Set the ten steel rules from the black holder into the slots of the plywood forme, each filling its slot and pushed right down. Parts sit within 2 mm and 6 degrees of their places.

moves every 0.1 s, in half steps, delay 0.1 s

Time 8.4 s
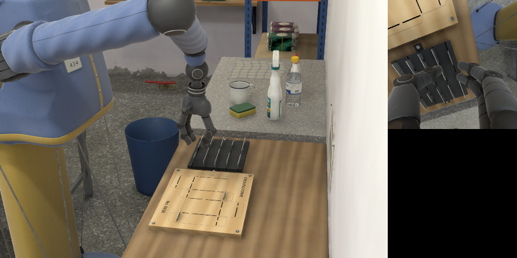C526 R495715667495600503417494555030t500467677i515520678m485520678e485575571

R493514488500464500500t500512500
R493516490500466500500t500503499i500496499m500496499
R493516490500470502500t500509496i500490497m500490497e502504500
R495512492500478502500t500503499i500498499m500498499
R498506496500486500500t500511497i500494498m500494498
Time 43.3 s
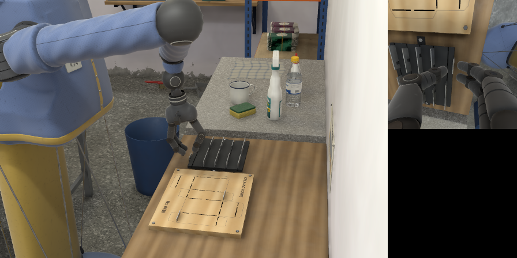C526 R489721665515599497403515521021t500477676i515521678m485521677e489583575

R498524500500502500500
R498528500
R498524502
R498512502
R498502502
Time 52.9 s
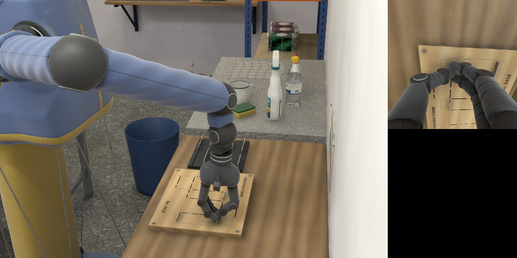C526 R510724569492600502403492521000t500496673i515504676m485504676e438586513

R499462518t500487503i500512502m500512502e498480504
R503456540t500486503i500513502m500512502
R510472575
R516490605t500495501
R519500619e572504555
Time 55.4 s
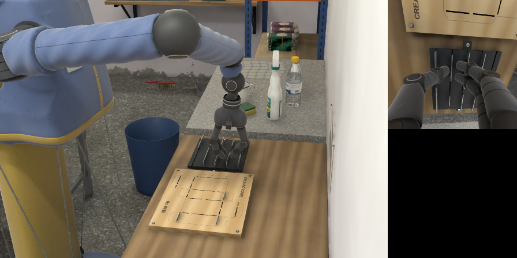C526 R523723657492600502403492521013t500482677i515517678m485517678e487589568

R498514504
hold
hold
R498500502t500504500i500495499m500496500
Ri500494499m500495500
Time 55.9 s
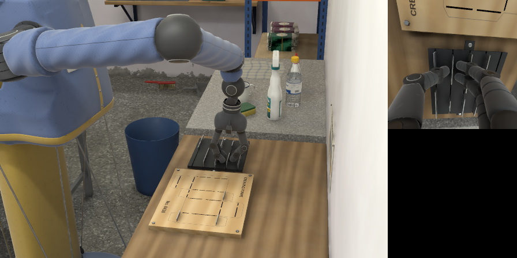C526 R523726657493600502403492521013t500482676i515517678m485517678e488592568

Rt500504500i500494500m500495500
Rt500504500i500495500m500495500
R498500502t500504500i500496500m500495500
Rt500504501i500495500m500495500
Rt500503499i500497499m500497499
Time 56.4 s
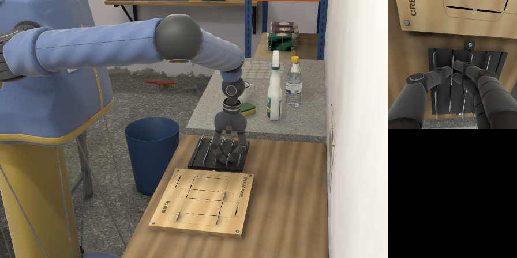C526 R523727657493600502403492521000t500488676i515510678m485510678e488592568

Rt500512494i500490495m500490495
Rt500522488i500483491m500483491
Rt500524486i500481490m500481490
Rt500524487i500481491m500480490
R498490502
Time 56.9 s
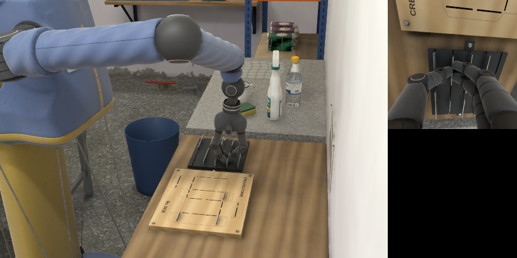C526 R523727657492600502403492521000t500490675i515508677m485508678e488592568

R500480502
R504470502
R508464501
R514468499
R520478497
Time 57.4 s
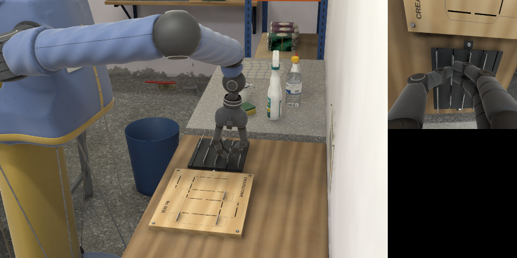C526 R524721657493600502403492521000t500490675i515508677m485508678e487589568

R514488499
hold
hold
hold
hold
hold
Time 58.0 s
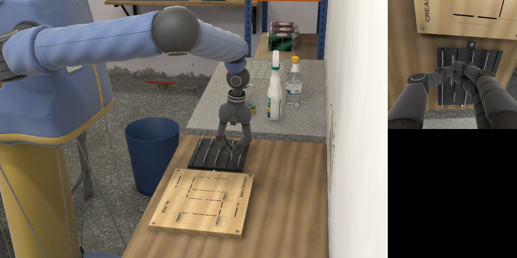C526 R527718656492600502403492521000t500490675i515508677m485508678e486587568

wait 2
R495488486e491490487
R489480465e480482467
R483484433e465484440
R479492403500500502500
R476496387
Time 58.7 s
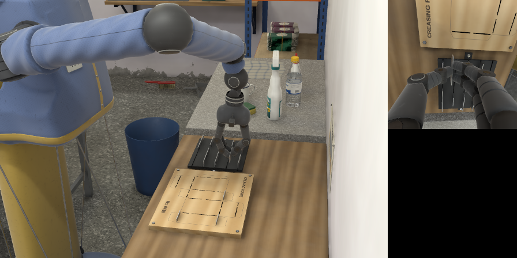C526 R524716645493600502403492521000t500490675i515508677m485508678e482584561

R476498387500500502500
R474500388e438492418
R473498386
R474496388
R474498388500500502500e433498431
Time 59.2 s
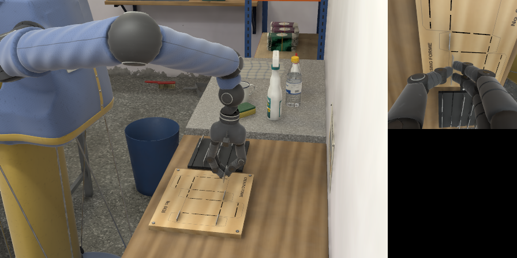C526 R517716613491600502403491521000t500490675i515508677m485508678e465582537

R474502390
R476506397
R482512423
R491516455
R497514482
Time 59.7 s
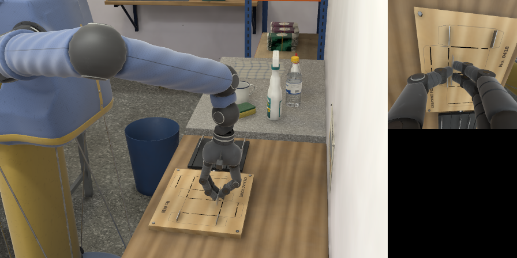C526 R511718587491600503403490521000t500490675i515508677m485508678e447583520

R498508498
hold
R498498502498500500500
R498498502
hold
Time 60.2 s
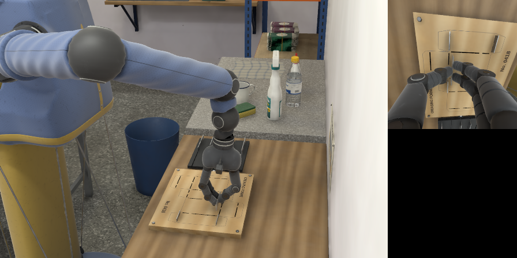C526 R511720585490600502403490521000t500490675i515508677m485508678e447584519

R500498504
R506502502e506500506
R510508499
R508508501
R502508502
R498506502
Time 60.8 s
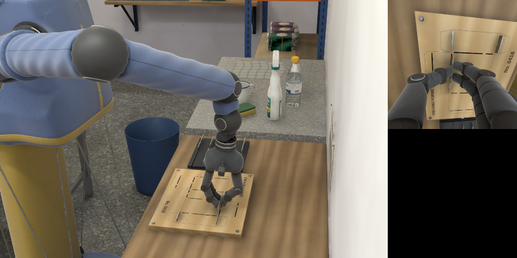C526 R513722585490599502403490521000t500490675i515508677m485508678e448584521

R498504502
R498504502
R500504502
R500504502
R498506502
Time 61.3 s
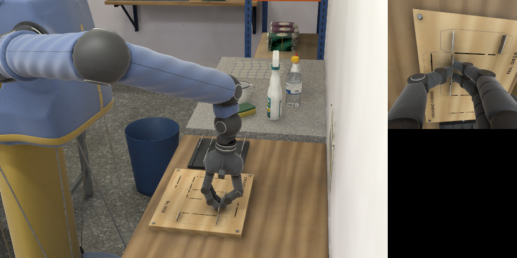C526 R513724585490599502403490521000t500490675i515508677m485508678e449586521

R498504502
hold
hold
Rt500512495i500490496m500490496
R498504502t500499500i500499500m500499500
R498502502t500499500i500501500m500501500
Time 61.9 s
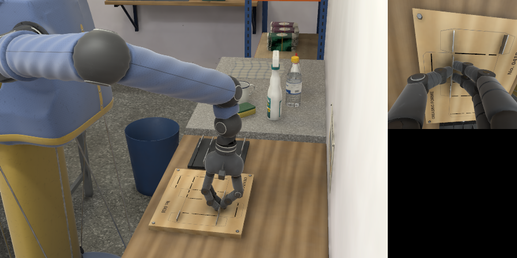C526 R513725585490600502403490521000t500490675i515508677m485508678e449586521

R498494502t500498500i500503500m500503500
R498480502500500498500t500497500i500504500m500504500
R498468504500500496500t500502499i500497499m500497499
R498474504t500513495i500488496m500488496
R498488504t500522490i500481492m500480492
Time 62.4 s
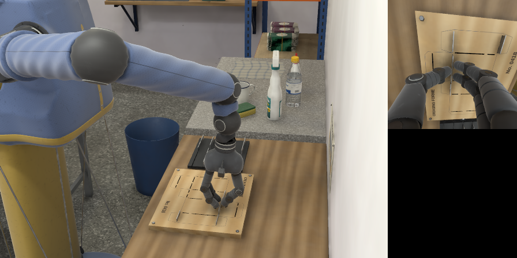C526 R513722585492600502403492521002t500487676i515512678m485512678e447585520

Rt500498502i500500501m500500501
R500500504t500496502i500502501m500502501
R498504504t500506498i500495498m500494498
R498504502t500518491i500486493m500485493
R498508502t500522488i500483491m500482491
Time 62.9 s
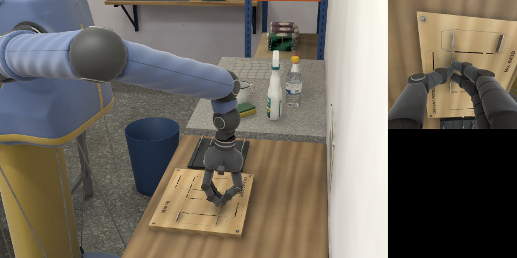C526 R513721585492600502403492521000t500492675i515506677m485505677e447584520

R498512502t500516492i500487495m500487494
R498518502t500510495i500492497m500492497
R498522502t500517491i500486494m500486494
Rt500520489i500484492m500484492
R500512502
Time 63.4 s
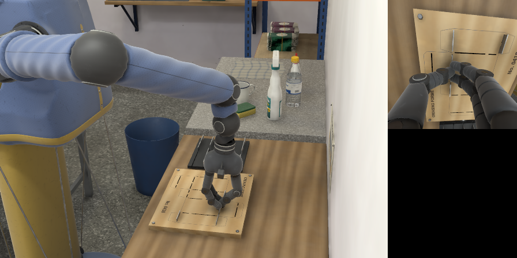C526 R513724585492600502403492521000t500495674i515503676m485503676e448587520

hold
hold
R498494502t500516490i500487493m500486493e500494502
R498478504t500505497i500497498m500497498
R503464518t500491501i500509501m500509501
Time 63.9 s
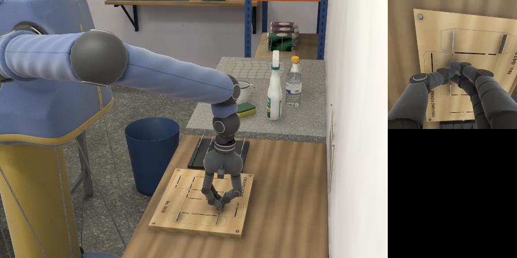C526 R513724585492600502403492521000t500495674i515503676m485503676e448586520

R507458538t500487503i500513502m500514502
R517472569m500512502
R525488596e562498556
R530498612e571502567
R533498614e569508569
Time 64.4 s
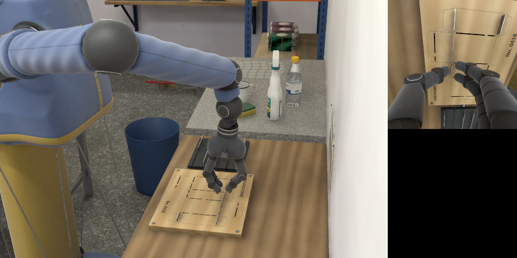C526 R517717599492600502403492521011t500483677i515516678m485516678e456582528

R531498614e567512571
R531496614e566512575
R529498614e562514576
R531498614e560516582
R530504612e556518582
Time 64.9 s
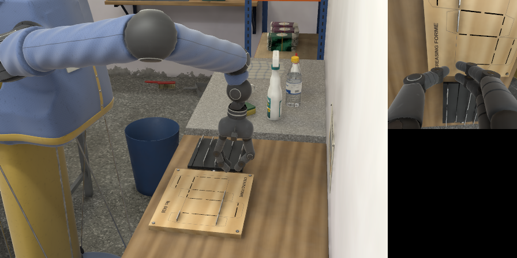C526 R526717630492600502403492521012t500482677i515516678m485517678e475583549

R528508604
R520510577
R512510547
R503506520
R498500506
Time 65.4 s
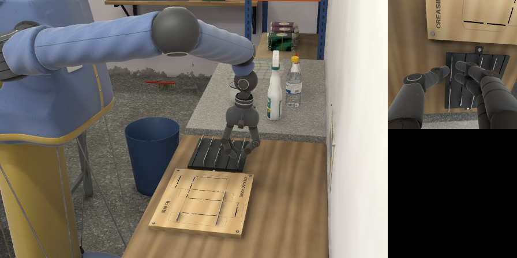C526 R532720653492600502403492521012t500482677i515516678m485517678e486588568

R498498502
hold
R498500504
R498512504
R500524506
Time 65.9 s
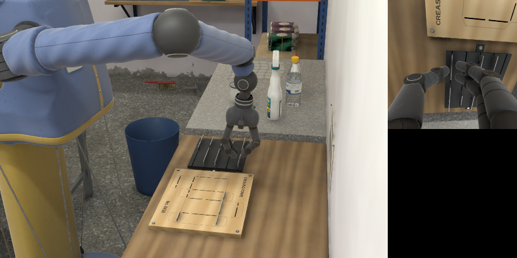C526 R532720654492600502403492521012t500482677i515516678m485517678e487588568

R500526504
R498522502
R498514502
hold
hold
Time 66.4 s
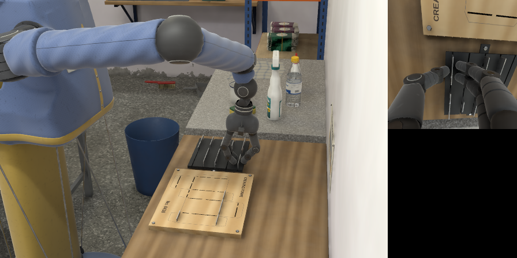C526 R532727654492600502403492521012t500482677i515516678m485517678e488593569

Rt500505500i500496500m500496500
Rm500495500
Rt500505500i500496500m500495500
Rt500501500i500495500m500495500
Rm500495500
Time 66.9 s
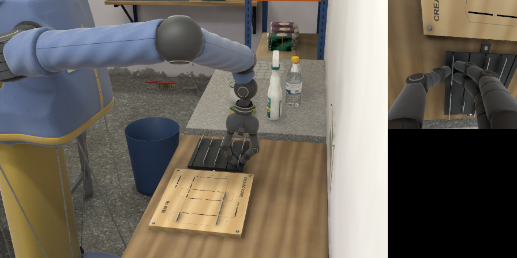C526 R533727654492600502403492521005t500485677i515513678m485512678e488593569

Ri500495500m500495500
Rt500504498i500499499m500499499
R498490502t500513495i500494497m500493497
R498480502t500523489i500487493m500487493
R494470504t500527485i500483491m500482490
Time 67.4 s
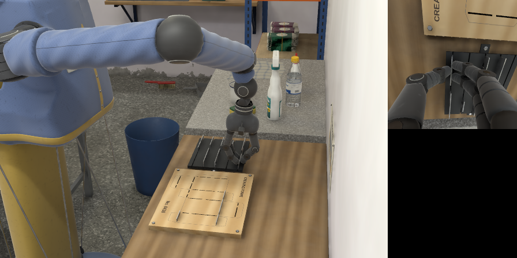C526 R532726654492600502403492521000t500488676i515508677m485508677e488592568

R488466507t500524487i500482491m500481490e494474498
R482470507t500524487i500481491e494478496
R479476508
R486488505
R494496502
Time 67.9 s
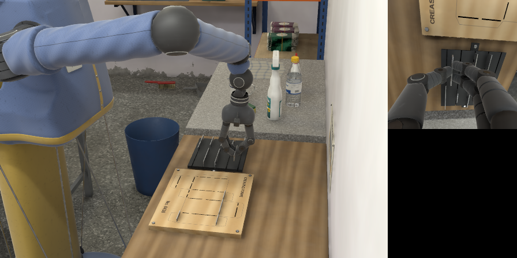C526 R529719655493600502403492521000t500489676i515508677m485508677e486587567

hold
hold
R497486486
R495478464
R493482432
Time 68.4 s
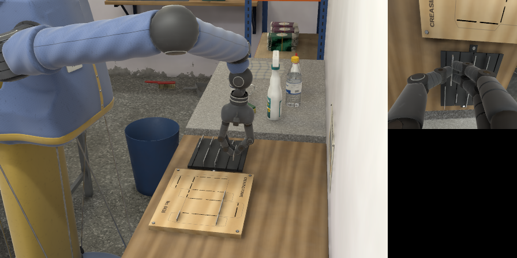C526 R528717652492600502403492521000t500489676i515508677m485508677e485586566

R491492402500500498500
R490498386e448490422
R489498384498500498500
R490496386
R490496386
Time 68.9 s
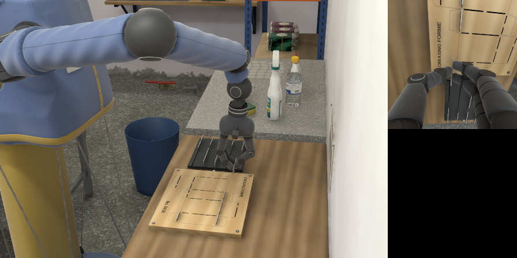C526 R526716624494600502402494521000t500489676i515508677m485508677e473582547

R489498382498500498500e439496428
R489498382e437494432
R490500386498498498500e439500438
R490506396e446508446
R492512424e463510463
